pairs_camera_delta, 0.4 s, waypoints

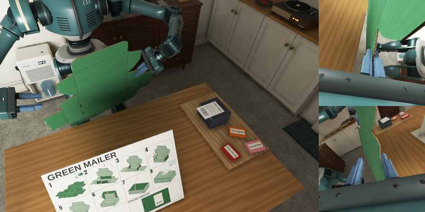R -458 -18 820, 88 -8 47, 32 83 -46, 38. L -102 -149 975, -76 51 40, -41 -86 31, 2. Base. Camera 1688, 4 -67 -74

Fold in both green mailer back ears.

R: position x=+38 y=+5 z=-36 rotation rx=-7.4 ry=-21.5 rz=+2.9 grip=+4 | L: position x=+0 y=+0 z=+0 rotation rx=-0.1 ry=-0.2 rz=+0.2 grip=-2 | base forward=+0 left=+0 turn_left=+0.0
